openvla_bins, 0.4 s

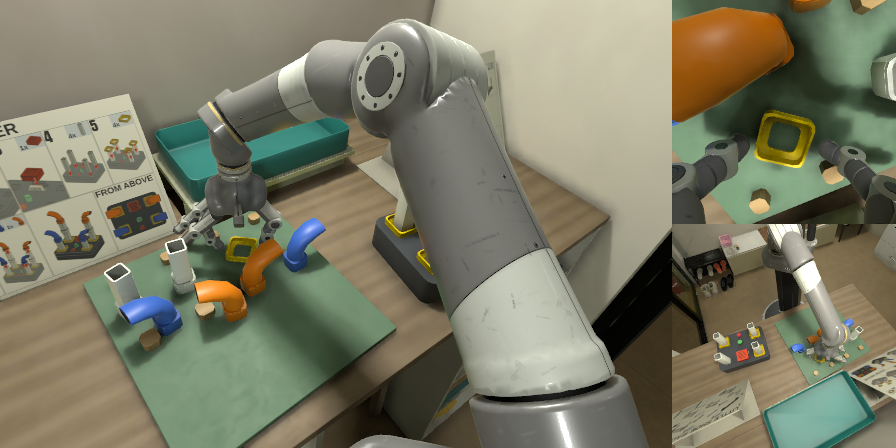R -197 34 903, -8 73 68, -98 5 -17, 71, tips 0 -48 176, 30 125 157, 0 46 178, -30 125 157. Camera 706, 8 -72 -69

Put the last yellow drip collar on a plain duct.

127 134 133 128 128 128 119 128 128 128 128 128 128 128 128 128 128 128 128
